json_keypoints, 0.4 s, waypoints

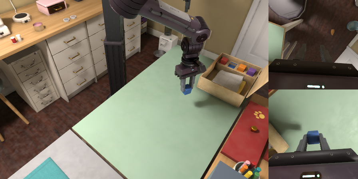R 293 -449 135, 8 -15 -99, -89 -46 0, 33. L 361 279 187, 6 -2 -100, 33 95 0, 41. Base. Camera 112 -1083 759, -7 69 -72, 100 9 -1
{"right": {"points": [284.0, -431.2, 253.6, 317.0, -437.3, 135.4, 269.8, -461.5, 135.4]}, "left": {"points": [353.6, 282.1, 306.7, 371.2, 308.3, 187.0, 351.3, 250.6, 186.9]}, "base": [0.0, 0.0, 0.000]}

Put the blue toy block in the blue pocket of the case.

{"right": {"points": [398.8, -332.8, 254.6, 419.6, -342.1, 136.4, 404.2, -354.9, 136.4]}, "left": {"points": [353.5, 282.6, 306.6, 371.1, 308.6, 186.8, 351.2, 251.0, 186.9]}, "base": [0.0, 0.1, 0.001]}
